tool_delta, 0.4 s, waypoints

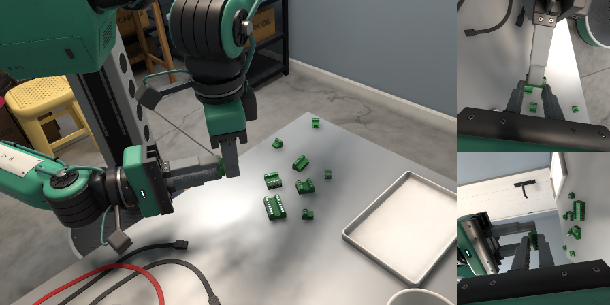R -68 360 392, 98 0 18, 0 100 0, 14. L -40 354 398, 0 100 0, -14 0 99, 29. Camera 473, -8 64 76, 99 12 0

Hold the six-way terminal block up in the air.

R500500500500500500486 L500500500500500500512
